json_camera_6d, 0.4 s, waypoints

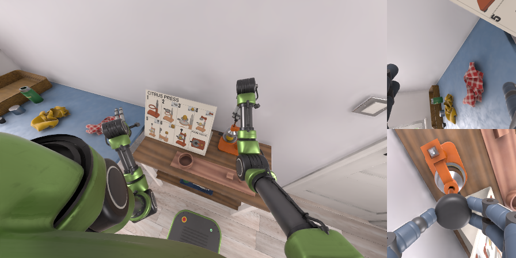R 273 -86 782, -2 63 78, -65 58 -49, 34, tips 0 -25 144, 12 26 146, -12 27 146. L -407 -47 760, -39 -46 80, 14 82 55, 126, tips 0 75 145, 12 -74 147, -12 -74 147. Base. Camera 911, 0 -61 -79
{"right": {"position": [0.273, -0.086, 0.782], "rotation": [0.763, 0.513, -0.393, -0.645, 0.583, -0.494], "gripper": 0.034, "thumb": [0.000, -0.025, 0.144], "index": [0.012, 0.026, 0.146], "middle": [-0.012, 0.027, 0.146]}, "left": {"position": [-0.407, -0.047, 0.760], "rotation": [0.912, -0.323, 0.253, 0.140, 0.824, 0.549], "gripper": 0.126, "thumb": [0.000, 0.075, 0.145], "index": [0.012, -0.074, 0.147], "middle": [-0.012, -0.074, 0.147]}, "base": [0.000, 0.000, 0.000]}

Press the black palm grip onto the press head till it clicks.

{"right": {"position": [0.273, -0.079, 0.792], "rotation": [0.763, 0.513, -0.393, -0.645, 0.580, -0.497], "gripper": 0.020, "thumb": [0.000, 0.004, 0.131], "index": [0.012, 0.000, 0.136], "middle": [-0.012, 0.001, 0.136]}, "left": {"position": [-0.407, -0.047, 0.760], "rotation": [0.912, -0.323, 0.254, 0.139, 0.824, 0.549], "gripper": 0.126, "thumb": [0.000, 0.075, 0.145], "index": [0.012, -0.074, 0.147], "middle": [-0.012, -0.074, 0.147]}, "base": [0.000, 0.000, 0.000]}
